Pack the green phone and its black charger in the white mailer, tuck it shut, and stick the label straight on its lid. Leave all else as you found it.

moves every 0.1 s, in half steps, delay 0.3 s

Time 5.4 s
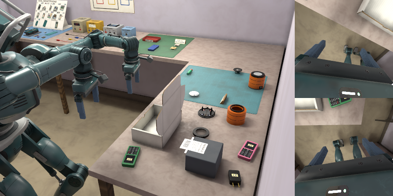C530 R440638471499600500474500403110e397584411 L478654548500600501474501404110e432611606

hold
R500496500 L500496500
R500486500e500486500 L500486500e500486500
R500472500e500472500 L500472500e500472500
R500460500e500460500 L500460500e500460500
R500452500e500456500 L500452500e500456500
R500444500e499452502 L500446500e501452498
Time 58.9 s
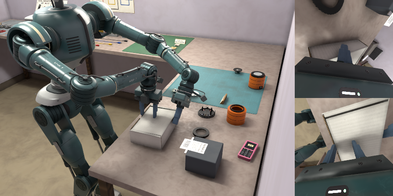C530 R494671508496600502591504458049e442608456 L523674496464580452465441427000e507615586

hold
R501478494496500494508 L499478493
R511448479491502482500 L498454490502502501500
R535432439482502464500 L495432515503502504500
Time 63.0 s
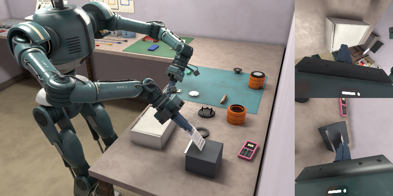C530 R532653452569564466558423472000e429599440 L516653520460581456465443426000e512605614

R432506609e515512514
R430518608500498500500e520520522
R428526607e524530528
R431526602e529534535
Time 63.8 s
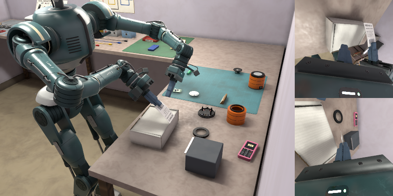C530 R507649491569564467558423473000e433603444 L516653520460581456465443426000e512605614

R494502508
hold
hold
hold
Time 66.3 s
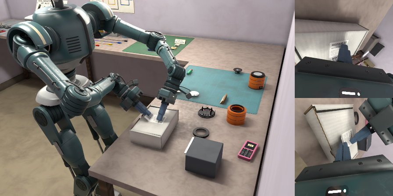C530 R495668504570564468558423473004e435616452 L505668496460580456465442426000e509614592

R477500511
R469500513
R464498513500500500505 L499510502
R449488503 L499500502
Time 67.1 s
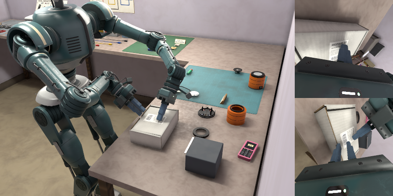C530 R486666507570564468558423473018e434617452 L505668496460580456465442426000e509614592

R463470472 L483520507
R481484484 L496516503
R491492491 L499508502
L499498502
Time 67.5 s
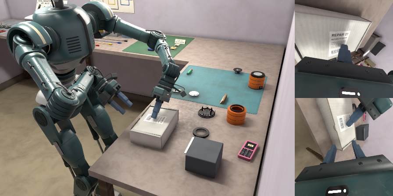C530 R471656499570564469558423473053e426613443 L499668499460581456465443426000e509614597

L494490504
L476488512
L459494520
L465510516
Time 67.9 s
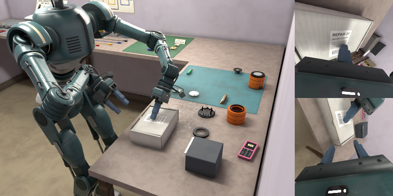C530 R468654497570564469558423473059e424611440 L499668500460581456465442426000e509614597

L483520507e499502506
L495516502
hold
hold
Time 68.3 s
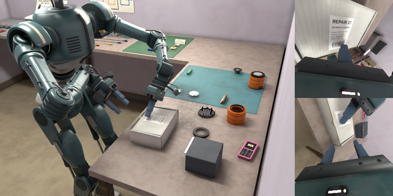C530 R469654497570564468558423473059e424611441 L493667502460581456465443426000e509614601

L503480508502502501510
L510452521502502501540
L524424546
L535416569500500500540
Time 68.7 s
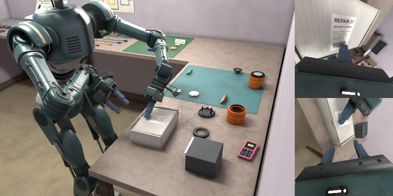C530 R469654497570564468558423473059e424611441 L492669503461581456465442426000e509614601

L533428568500500500538
L524448550
L514468530
L507482517
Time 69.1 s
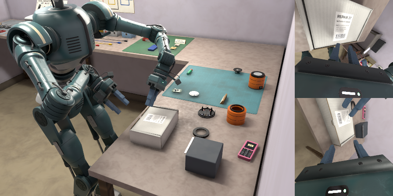C530 R469654497570564469558423473059e424611441 L496655512460581457465443426031e511608610

hold
L502498501
hold
hold
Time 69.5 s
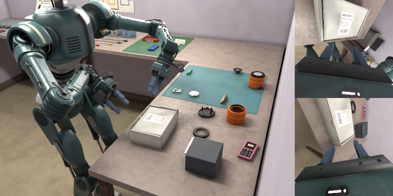C530 R469654497570564469558423473059e424611441 L500648520460581457465443426060e511604618

hold
hold
hold
hold
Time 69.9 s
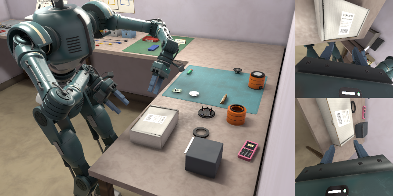C530 R469654497570564468558423473059e424611441 L500647520460581457465443426060e511603618

hold
hold
hold
hold
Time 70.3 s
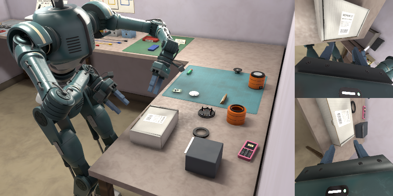C530 R469654497570564468558423473059e424611441 L500647520460581457465443426060e511604618

hold
hold
hold
hold
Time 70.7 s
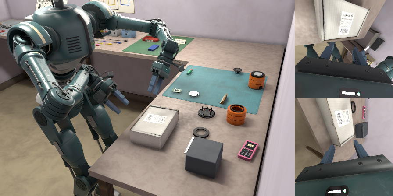C530 R469654497570564468558423473059e424611441 L500647520460581457465443426060e511604618

done
